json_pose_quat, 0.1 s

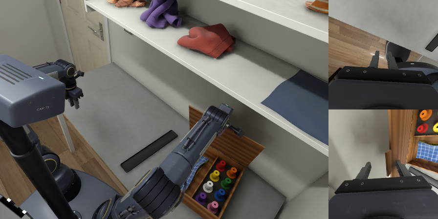R 541 -381 1201, 76 -9 -65, -64 9 -76, 73. L 361 317 1042, 0 0 -100, 0 -100 0, 23. Base. Camera -142 -393 1835, 65 28 -70, 48 -87 10
{"right": {"position": [0.541, -0.381, 1.201], "rotation": [0.280, -0.597, 0.683, -0.315], "gripper": 0.073}, "left": {"position": [0.361, 0.317, 1.042], "rotation": [0.000, 1.000, -0.001, 0.000], "gripper": 0.023}, "base": [0.000, 0.000, 0.000]}

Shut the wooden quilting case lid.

{"right": {"position": [0.524, -0.378, 1.197], "rotation": [0.276, -0.599, 0.684, -0.312]}}
